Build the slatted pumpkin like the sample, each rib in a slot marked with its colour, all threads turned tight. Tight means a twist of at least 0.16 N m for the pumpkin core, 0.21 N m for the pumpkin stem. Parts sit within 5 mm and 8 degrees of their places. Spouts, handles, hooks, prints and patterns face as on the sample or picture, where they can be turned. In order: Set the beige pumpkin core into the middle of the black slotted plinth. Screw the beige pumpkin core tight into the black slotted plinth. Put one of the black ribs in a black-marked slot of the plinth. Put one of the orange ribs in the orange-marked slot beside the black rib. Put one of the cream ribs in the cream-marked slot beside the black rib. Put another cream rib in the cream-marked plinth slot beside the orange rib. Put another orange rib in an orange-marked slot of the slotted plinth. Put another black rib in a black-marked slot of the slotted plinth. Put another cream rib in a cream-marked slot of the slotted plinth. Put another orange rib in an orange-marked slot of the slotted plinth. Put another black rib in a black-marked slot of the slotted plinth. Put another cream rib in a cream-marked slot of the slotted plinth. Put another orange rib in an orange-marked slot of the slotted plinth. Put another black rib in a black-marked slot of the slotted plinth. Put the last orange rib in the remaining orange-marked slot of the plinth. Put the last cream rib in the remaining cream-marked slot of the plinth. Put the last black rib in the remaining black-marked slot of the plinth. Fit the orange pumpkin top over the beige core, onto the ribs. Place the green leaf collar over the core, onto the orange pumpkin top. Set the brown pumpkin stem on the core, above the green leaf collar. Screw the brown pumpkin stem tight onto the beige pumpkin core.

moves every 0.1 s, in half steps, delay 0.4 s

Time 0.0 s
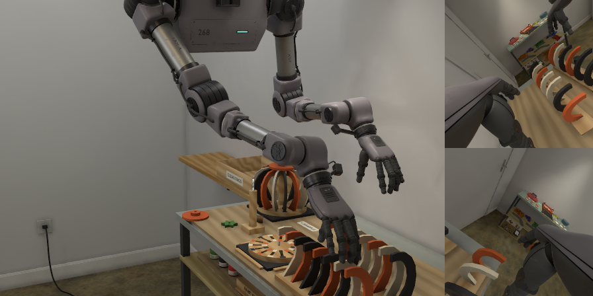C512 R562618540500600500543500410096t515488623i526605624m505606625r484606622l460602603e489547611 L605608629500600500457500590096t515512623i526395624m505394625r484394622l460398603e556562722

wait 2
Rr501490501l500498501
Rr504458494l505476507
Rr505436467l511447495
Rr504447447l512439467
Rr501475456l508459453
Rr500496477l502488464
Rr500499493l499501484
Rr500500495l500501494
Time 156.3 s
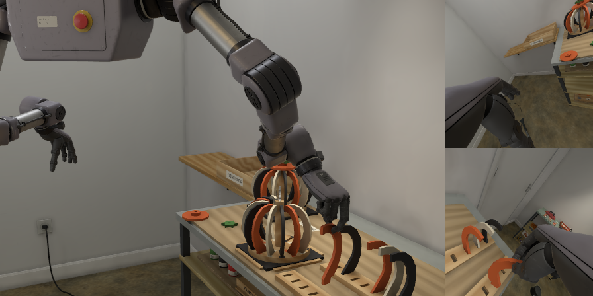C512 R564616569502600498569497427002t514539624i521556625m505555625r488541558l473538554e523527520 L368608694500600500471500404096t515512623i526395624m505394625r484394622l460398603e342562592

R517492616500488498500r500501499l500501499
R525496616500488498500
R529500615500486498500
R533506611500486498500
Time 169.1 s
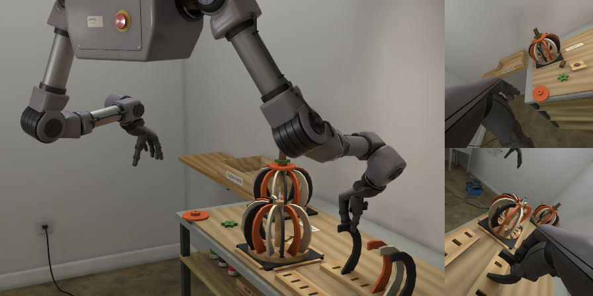C512 R585630608499600502454498589004t515536625i521555626m505555626r489540566l473538559e540554543 L436608708500600500442500419096t515512623i526395624m505394625r484394622l460398603e379562619

R475464590504540500500l500500498
R466474598504542502500r500500497l500500498
R454488601504544500500
R440502594504540500500m500483490r500501497l500501498
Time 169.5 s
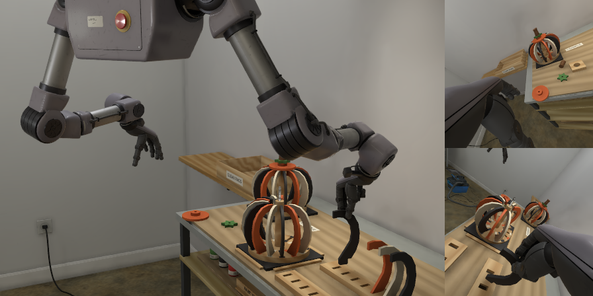C512 R583623615499600502471497596002t515539624i521556626m505556625r489540562l473538556e537554538 L436608708500600500442500419096t515512623i526395624m505394625r484394622l460398603e379562619

R428516574504532500500
R425522558504526498500
R435526537502522498500r500501499l500501498
R452524522502518500500
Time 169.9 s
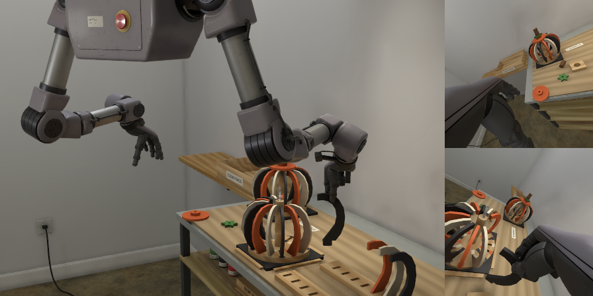C512 R575619634500600505500495600002t515539624i521556626m505556625r489540559l473538554e525562548 L436608708500600500442500419096t515512623i526395624m505394625r484394622l460398603e379562619

R477518508
R490514501
R500506498500500498500
hold
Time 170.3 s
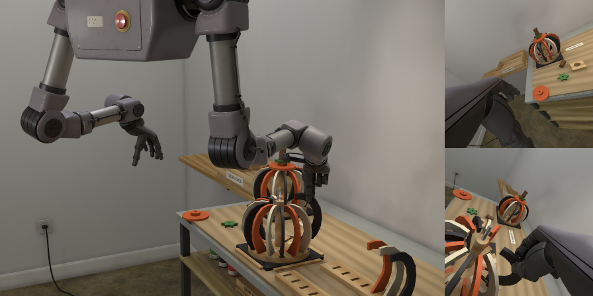C512 R562623645501600508518492598002t515539624i521556626m505556625r488542557l472539552e505567560 L435608708500600500442500419096t515512623i526395624m505394625r484394622l460398603e379562619

R500500500
hold
hold
R500500500498504502500
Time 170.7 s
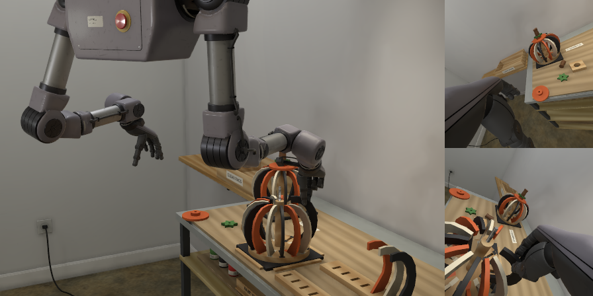C512 R560625646501600508521492597002t515539624i521556626m505556625r488542556l472539551e500567561 L436608708500600500442500419096t515512623i526395624m505394625r484394622l460398603e379562619

R500502500496508502500
hold
R500504500
R502506500
R500508500
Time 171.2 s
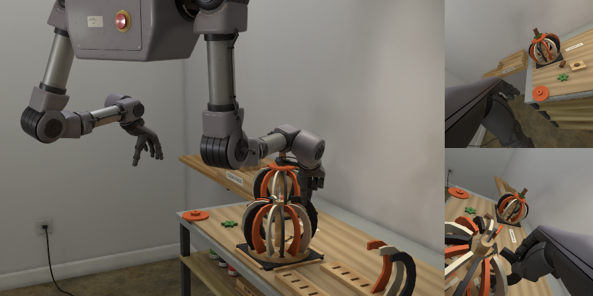C512 R560625646501600507523493597002t515539624i521556626m505556625r488542556l472539551e500567562 L436608708500600500442500419096t515512623i526395624m505394625r484394622l460398603e379562619

R500510500
R500512500500500502500
R500510500
R500508500
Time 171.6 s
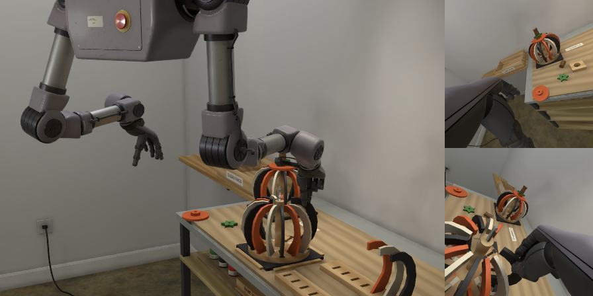C512 R560626646501600506524494597002t515539624i521556626m505556625r488542556l472539551e500567562 L436608708500600500442500419096t515512623i526395624m505394625r484394622l460398603e379562619

R500508500
R500508500t504527487i499484493m500487493r500501499l500501500
R500508500t501510497i500494498m500495498r500501500
Rt500499500i500501500m500501500r500499500l500499500
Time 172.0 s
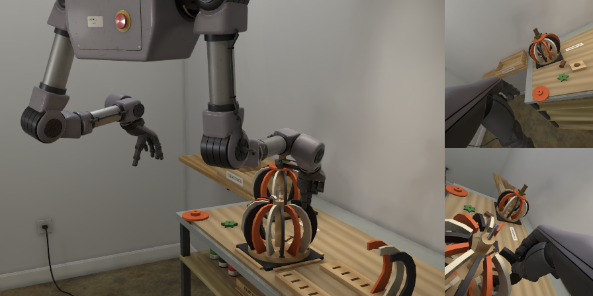C512 R560628646500600506524494597002t515539624i521556626m505556625r488542556l472539551e500567563 L436608708500600500442500419096t515512623i526395624m505394625r484394622l460398603e379562619

R500502502r500499501l500499500
R502500504i500501500m500501500
Rt500500499i500501500m500501500
Rt500498500i500503500m500503500
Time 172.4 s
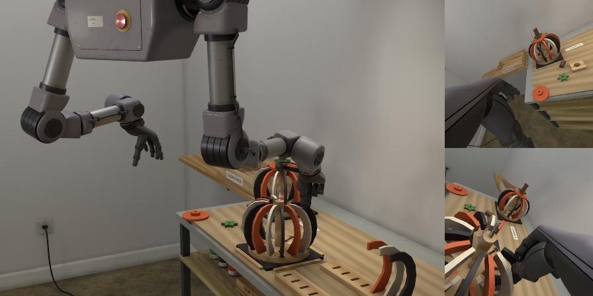C512 R560630646500600506524494597003t515538625i521557626m505556625r488543556l472540551e500567563 L436608708500600500442500419096t515512623i526395624m505394625r484394622l460398603e379562619

Rt500495499i500505499m500505499r500499502l500499502
Rt500495500i500503499r500499505l500499504
Rt500497500i500501500m500501500r500499505l500499505
Rr500499506l500499505
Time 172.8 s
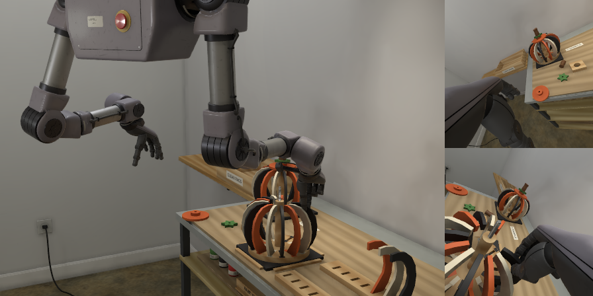C512 R560630646500600506524494597007t515537624i521559626m505558626r488542557l472539551e500567563 L436608708500600500442500419096t515512623i526395624m505394625r484394622l460398603e379562619

Rr500499505l500499504
Rl500500503
Rl500500502
R500498500
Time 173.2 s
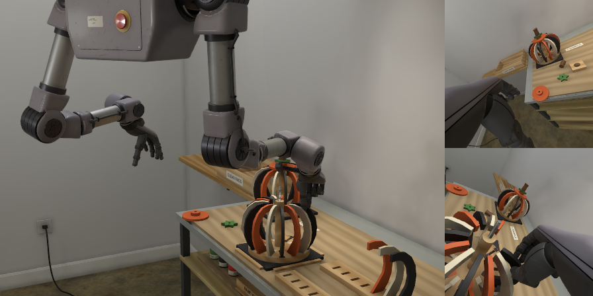C512 R560630646500600506524494597015t515532624i522562625m505562625r489541561l473538555e500567563 L436608708500600500442500419096t515512623i526395624m505394625r484394622l460398603e379562619

R500482500
R502468498t500499500i500501500m500502500
R511466489500496500500t500498500i500502500
R522476474498490500500
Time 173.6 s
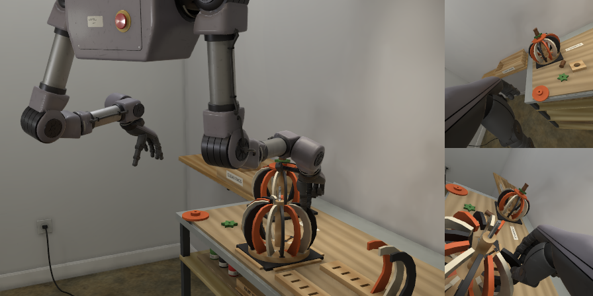C512 R560630646500600506524494597014t515532624i522562626m505561625r489540566l473538559e500567563 L436608708500600500442500419096t515512623i526395624m505394625r484394622l460398603e379562619

R535480459498488500500
R544480447498490500500
R554480432500490500500
R559482418500488500500
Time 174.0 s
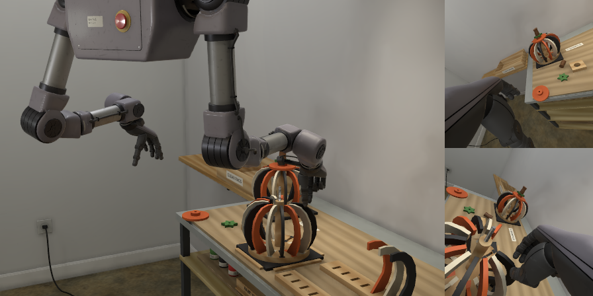C512 R561625645500600506523494597017t515531624i522563626m505563625r489540566l473537559e501567562 L435608708500600500442500419096t515512623i526395624m505394625r484394622l460398603e379562619

R562486407498486500500
R560490406498484500500
R556496404498480500500
R554502402498476500500
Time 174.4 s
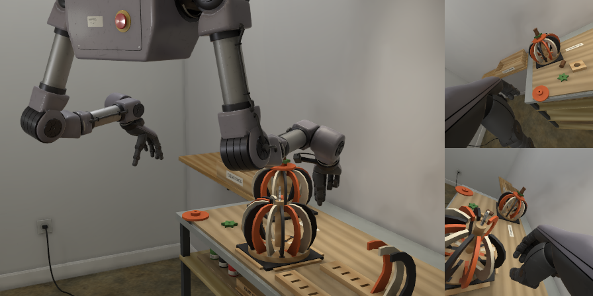C512 R570621633500600505515495599018t515530624i522563626m505563625r489540566l473537559e511565551 L435608708500600500442500419096t515512623i526395624m505394625r484394622l460398603e379562619

R550506402500470500500
R548512404500468500500
R546518403498464500500
R542520407498462502500
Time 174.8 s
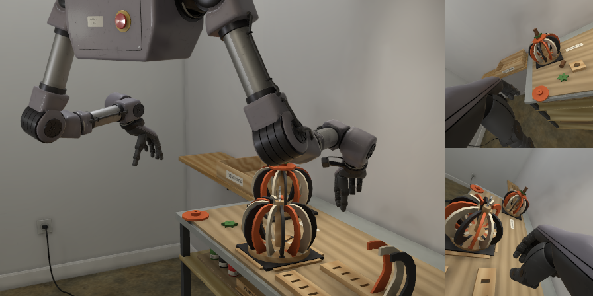C512 R582619614500600504502496600018t515530624i522563626m505563625r489540566l473537559e528556532 L436608708500600500442500419096t515512623i526395624m505394625r484394622l460398603e379562619

R537520419498464502500
R530522432498466500500
R520530451498472500500
R513534469500478500500
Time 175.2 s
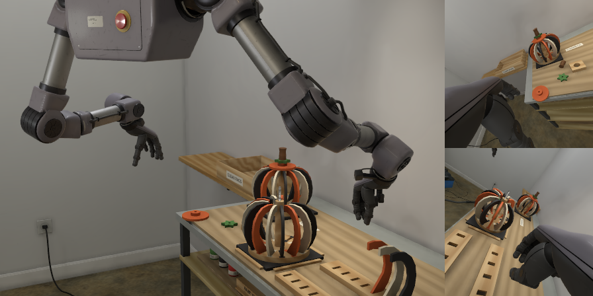C512 R592622594500600503479497598018t515530624i522563626m505563625r489540566l473537559e543543521 L436608708500600500442500419096t515512623i526395624m505394625r484394622l460398603e379562619

R505538484500486500500
R502534494
R500522500
hold
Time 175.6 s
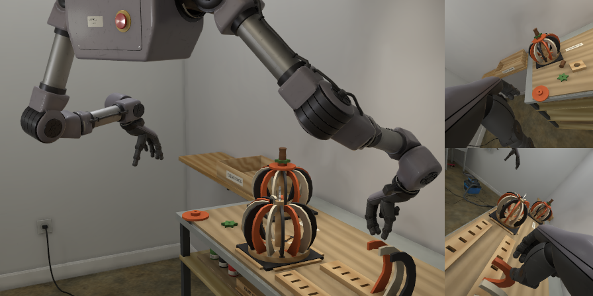C512 R598627581499600502458498591018t515530624i522563626m505563625r489540566l473537559e549540524 L436608708500600500442500419096t515512623i526395624m505394625r484394622l460398603e379562619

hold
hold
R500500502t500502500i500497500m500498500
Rt500505500i499494500m500495500
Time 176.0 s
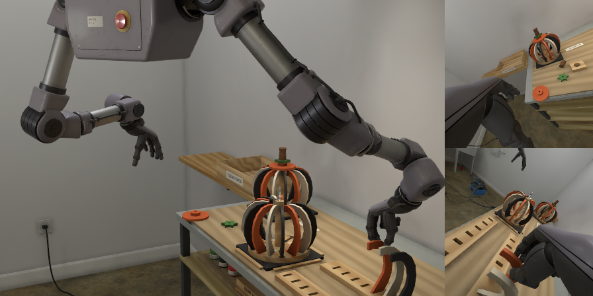C512 R598633580499600502454498589018t515530624i522563626m505563625r489540566l473537559e550544531 L436608708500600500442500419096t515512623i526395624m505394625r484394622l460398603e379562619

Rt500505500i499494500m500495500
Rt500505500i499493500m500495500
Rt500505500i499493500m500495500
R500498500t500505500i499493499m500495500
R500482500t501500500i500498499m500494500
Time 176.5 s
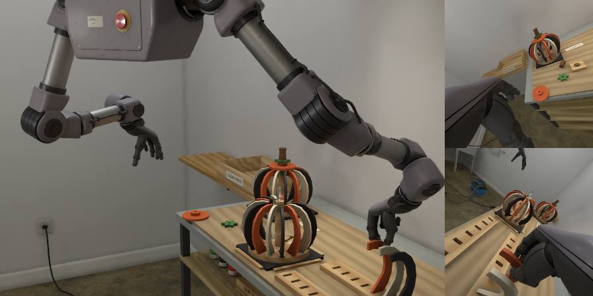C512 R598633580499600502454498589012t515533624i522560626m505560626r489540566l473537559e550544532 L436608708500600500442500419096t515512623i526395624m505394625r484394622l460398603e379562619

R498468502t501508497i499493497m500497498
R495464512500504500500t503523491i499488495m500491494r500501498l500500498
R492470525500508500500t504536483i498482492m500487491r500500497
R487476543500508500500t505537481i498480491m500485491l500500497
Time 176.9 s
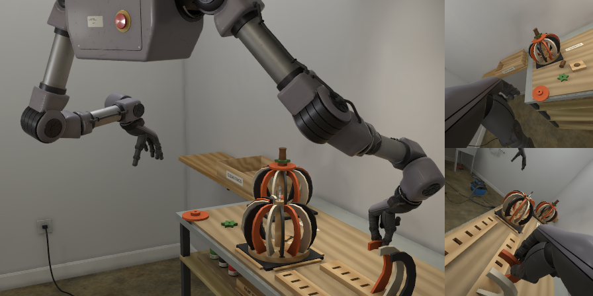C512 R598632580499600502454498589005t514535625i521555626m505555626r489540566l473537559e550544531 L436608708500600500442500419096t515512623i526395624m505394625r484394622l460398603e379562619

R483478559502508500500r500500497
R480480581502508502500i498479491r500500497l500500498
R478480597502508502500l500500498
R479480609502506500500t506535482m500484491r500500497l500500498
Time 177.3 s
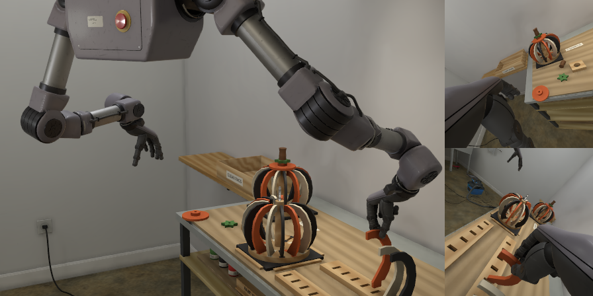C512 R597626583499600502457498590002t514537624i521554626m505554625r489540564l473537558e549541526 L436608708500600500442500419096t515512623i526395624m505394625r484394622l460398603e379562619

R479482609502506500500
R479486613i498479490r500501497l500501498
R481490615502504500500
R479492615504504500500
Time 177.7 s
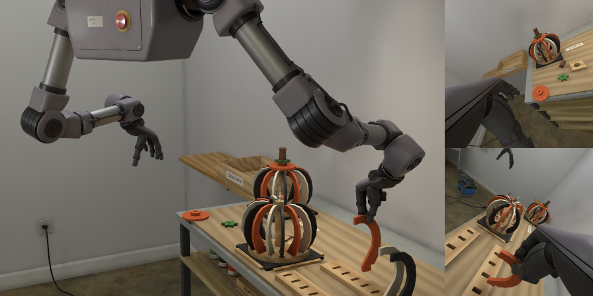C512 R593621600499600503462497593002t514537624i521554626m505554625r489540560l473537555e546546530 L436608708500600500442500419096t515512623i526395624m505394625r484394622l460398603e379562619

R477494609502506500500r500501499l500501498
R467498610502506500500
R458502605502506500500
R439508589502508500500r500501499l500501499
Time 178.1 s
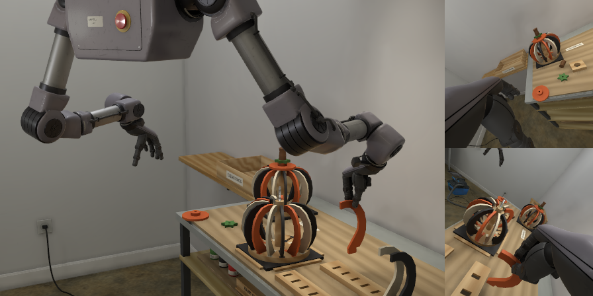C512 R589619623498600504465496594002t514537624i521554626m505554625r488541557l473538553e542554547 L436608708500600500442500419096t515512623i526395624m505394625r484394622l460398603e379562619

R424514572502510500500
R414518543502510500500
R420520522502510500500
R435520507502510500500
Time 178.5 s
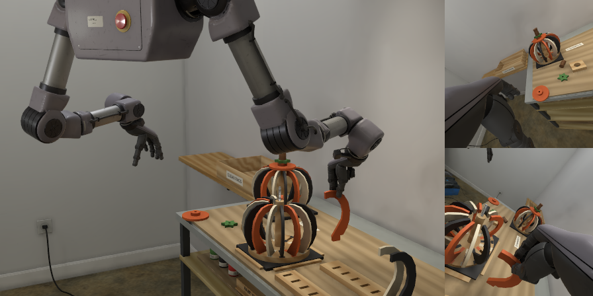C512 R581619645498600505469494595002t514537624i521554626m505554625r488542557l472539551e535559566 L436608708500600500442500419096t515512623i526395624m505394625r484394622l460398603e379562619

R456518500502510500500
R476516498
R492512499
R500506500500502500500
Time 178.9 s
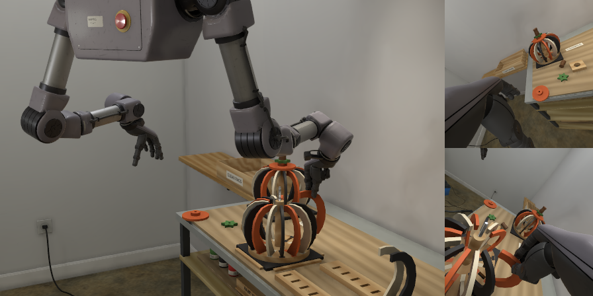C512 R565622654498600507477493597002t514537624i521554626m505554625r488543556l472540551e520563572 L436608708500600500442500419096t515512623i526395624m505394625r484394622l460398603e379562619

hold
hold
hold
hold
